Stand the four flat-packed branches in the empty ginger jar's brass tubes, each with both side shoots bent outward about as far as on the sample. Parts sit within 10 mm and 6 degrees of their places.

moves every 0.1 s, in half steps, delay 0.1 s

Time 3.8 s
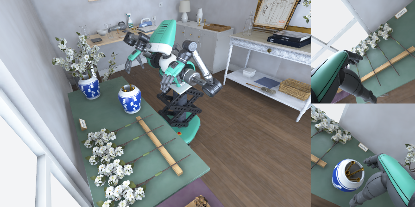C537 R451625518500600500413500451096t515488623i521606624m504606625r487607622l472604602e437593607 L510615440500600499587500550096t515512623i521394624m504394625r487393622l472396602e573639462

hold
R502492502 L502492502
R504474503500500502500e495496493 L505474503500500502500e507476504
R505454503e494486489 L505456503e514454509
R505442503e498472491 L505442503e520436512
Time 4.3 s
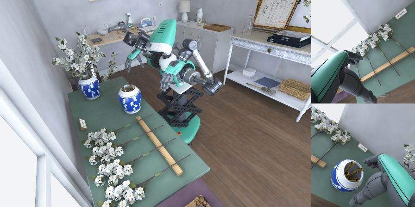C537 R451621519499600500413500451096t515488623i521606624m504606625r487607622l472604602e436593606 L510612440499600499587501550096t515512623i521394624m504394625r487393622l472396602e574637462

R504448503e503466496 L504448503e522434513
R500456500e502466498 L498454502e520438512
R495466497e502470500 L494464499e516448510
R493478496500500498500e498476500 L493480496500500498500e507466504
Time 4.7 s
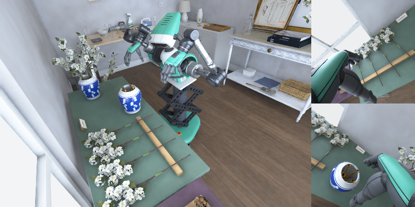C537 R452610519499600500413499451096t515488623i521606624m504606625r487607622l472604602e437587605 L511601441499600499587501550096t515512623i521394624m504394625r487393622l472396602e578623465

R495496497e494494499 L495494497
hold
hold
hold
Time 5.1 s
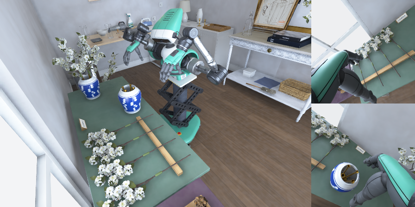C537 R451610519500600501413501451096t515488623i521606624m504606625r487607622l472604602e436584605 L510600440500600499587500550096t515512623i521394624m504394625r487393622l472396602e579619465

L500496500
hold
B500503500
B500508500
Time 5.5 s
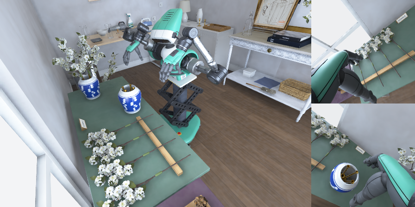C537 R451609519500600500413500451096t515488623i521606624m504606625r487607622l472604602e436584604 L510600440500600499587501550096t515512623i521394624m504394625r487393622l472396602e579619465

B500514500
B500519499
B500524499
B500529499
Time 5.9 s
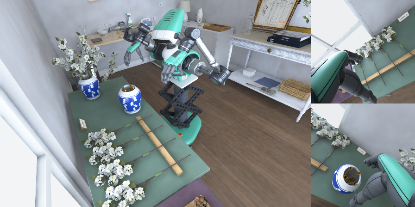C537 R454609513500600500413500451096t515488623i521606624m504606625r487607622l472604602e439584600 L512600435500600499587501550096t515512623i521394624m504394625r487393622l472396602e582619461

B500533500
L502500498 B500537499
B500541499
B500546499
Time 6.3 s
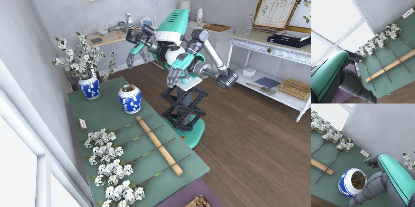C537 R461609502500600500413500451096t515488623i521606624m504606625r487607622l472604602e445584589 L519600423500600499587501549096t515512623i521394624m504394625r487393622l472396602e588619449

B500549499
B500552499
B500555499
B500558499
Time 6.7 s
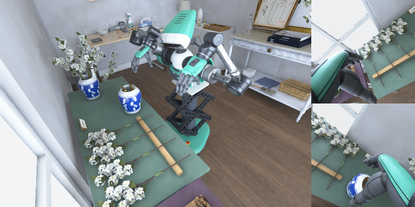C537 R471609484500600500412500452096t515488623i521606624m504606625r487607622l472604602e455584572 L528600405500600499587501549096t515512623i521394624m504394625r487393622l472396602e597619432

B500559498
B500561498
B500562498
B500563499
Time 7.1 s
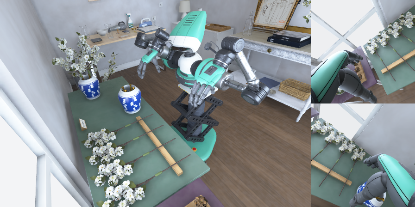C537 R482609463500600500412500452096t515488623i521606624m504606625r487607622l472604602e467584552 L540600383500600499587501549096t515512623i521394624m504394625r487393622l472396602e608619411

B500562499
B500562499
B500561498
B500561498
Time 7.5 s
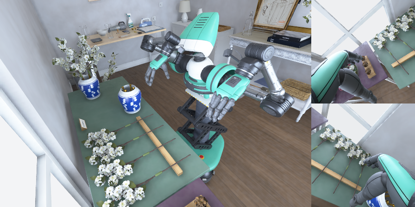C537 R494609441500600500412500452096t515488623i521606624m504606625r487607622l472604602e479584530 L551600361500600499587501548096t515512623i521394624m504394625r487393622l472396602e620619388

B500559499
B500557499
B500554499
B500551498
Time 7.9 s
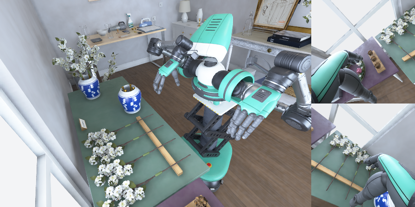C537 R505609420500600500412500453096t515488623i521606624m504606625r487607622l472604602e491584509 L562600340500600499588501548096t515512623i521394624m504394625r487393622l472396602e631619367

B500547499
B500544499
B500540499
B500536499
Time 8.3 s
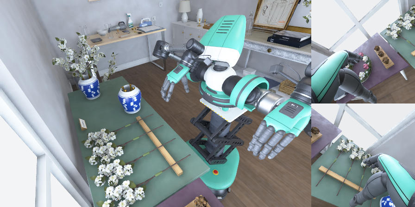C537 R514609403500600500412500453096t515488623i521606624m504606625r487607622l472604602e500584492 L571600323500600499588501548096t515512623i521394624m504394625r487393622l472396602e640619349

B500532499
B500527500
B500522500
B500517500
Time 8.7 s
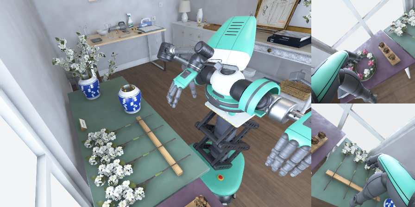C537 R520609392500600501412500453096t515488623i521606624m504606625r487607622l472604602e506584480 L577600312500600500588501548096t515512623i521394624m504394625r487393622l472396602e646619337

B500512499
B500506499
hold
hold
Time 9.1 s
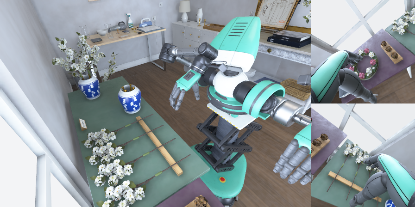C537 R522609388500600501412500453096t515488623i521606624m504606625r487607622l472604602e509584475 L578600308500600500588501547096t515512623i521394624m504394625r487393622l472396602e649619332

hold
R502500498498500498500
R507504493497500493500
R514510491495500487500e497502504
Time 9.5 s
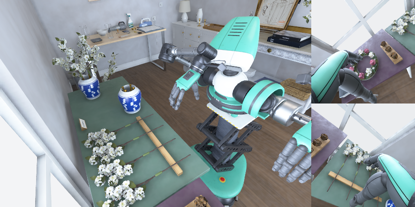C537 R522609389501600500412501453096t515488623i521606624m504606625r487607622l472604602e509584475 L578600309500600499588501547096t515512623i521394624m504394625r487393622l472396602e648619332

R521514486490500478500e493508505
R530514482486500471500e491510506
R539516477481502461500e488514508
R548514473479506451500e487514512
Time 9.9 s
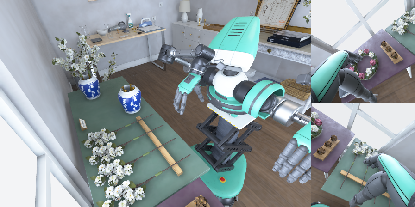C537 R528612385518598492413512453096t515488623i521606624m504606625r487607622l472604602e508586476 L578600309500600499588501547096t515512623i521394624m504394625r487393622l472396602e648619332

R555510472478508440500e483520511
R561500470477512432500e481524512
R567488471477516422500e481526514
R567474471477522412500e480528516
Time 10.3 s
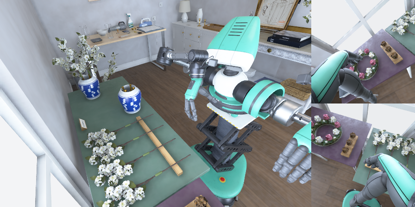C537 R541613379556580476421541455096t515488623i521606624m504606625r487607622l472604602e505589478 L578600309500600499588501548096t515512623i521394624m504394625r487393622l472396602e648619332

R561456470479526402500e480530518
R549438469483530394500e479532520
R530422472489534385500e479536522
R504408472495540374500e479538520
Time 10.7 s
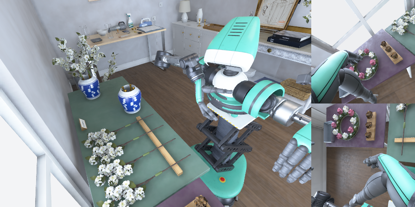C537 R554601371586523454456580459096t515488623i521606624m504606625r487607622l472604602e501595481 L578600309500600499588501547096t515512623i521394624m504394625r487393622l472396602e648619332

R471402472501542365500e477544524
R438402473504544360500e481542525
R401418476509544355500e482544527
R368438479515544350500e484544529
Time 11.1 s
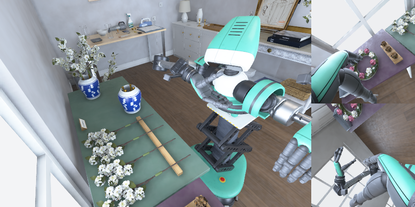C537 R546579365554453430529588464096t515488623i521606624m504606625r487607622l472604602e497603486 L578600309500600499588501548096t515512623i521394624m504394625r487393622l472396602e648619332

R338466483515544346500e486544528
R320504492516544344500
R305542503516546342500
R299578516512548343500
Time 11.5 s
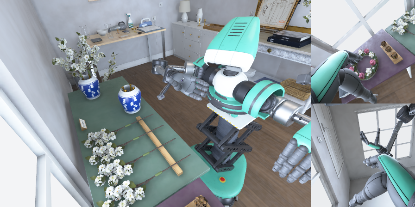C537 R509575361469449419584526452096t515488623i521606624m504606625r487607622l472604602e494611492 L578600309500600499588501547096t515512623i521394624m504394625r487393622l472396602e649619332

R297610532507552348500
R302626549501558357500
R307614575493566374500e498546520
R314582603483574392500e500526520
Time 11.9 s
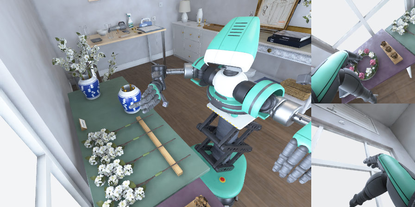C537 R467599369421516441546453425096t515488623i521606624m504606625r487607622l472604602e492622497 L578600309500600499588501547096t515512623i521394624m504394625r487393622l472396602e648619332

R325554627476580409500e501514523
R344544642471582421500e502512521
R369546649469582430500e502510521
R394550648468580438500e502508521
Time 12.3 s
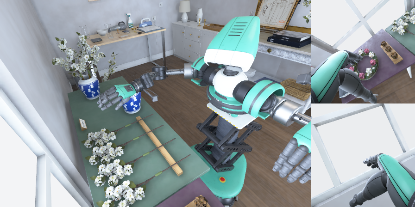C537 R433613396424561479467435431096t515488623i521606624m504606625r487607622l472604602e493626501 L578600309500600499588501548096t515512623i521394624m504394625r487393622l472396602e648619332

R415550644469578445500
R437546638471574451500
R455544630474568458500
R470542618477564463500
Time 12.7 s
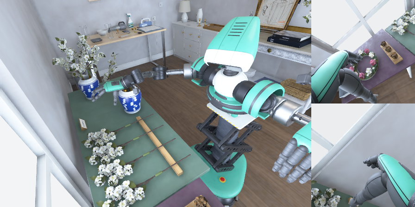C537 R418624425446584498419447476096t515488623i521606624m504606625r487607622l472604602e493629505 L578600309500600499588501547096t515512623i521394624m504394625r487393622l472396602e648619332

R481536604480558467500e502498513
R490530588483552474500
R496524577486544479500
R502520562489536483500
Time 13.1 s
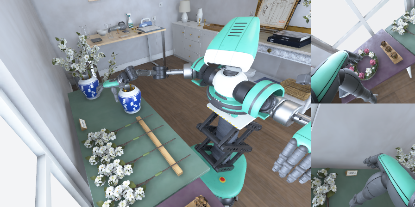C537 R415632445466594502408466517096t515488623i521606624m504606625r487607622l472604602e493629508 L578600309500600499588501547096t515512623i521394624m504394625r487393622l472396602e649619332

R502516547493528486500
R502512531496520491500
R501506516497512495500
R501502506
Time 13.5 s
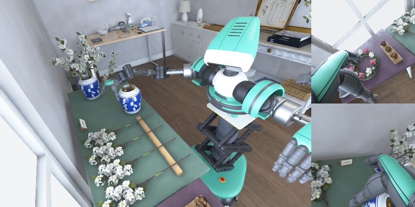C537 R416635454474597502410475535096t515488623i521606624m504606625r487607622l472604602e494630510 L578600309500600499588501547096t515512623i521394624m504394625r487393622l472396602e649619332

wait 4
R500498500
hold
hold
hold
Rt505503501i500503499
Rt534524502i501513494m500508499r500503499
